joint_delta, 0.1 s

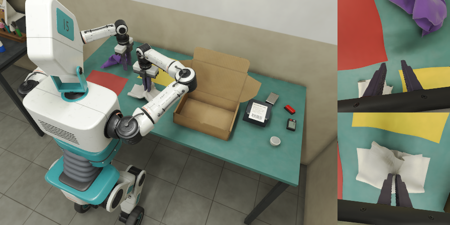R joints 103 26 -100 95 -78 85 -113, 464 -89 64, 0 0 -100, 1 -100 0, 9. L joints 95 16 -87 63 93 -96 -42, 569 101 87, 0 0 -100, 100 1 0, 39. Torso joints 258. Base. Camera -360 -579 1018, 58 25 -77, 40 -91 1

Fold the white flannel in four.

R518502515499518522499496 B500500500
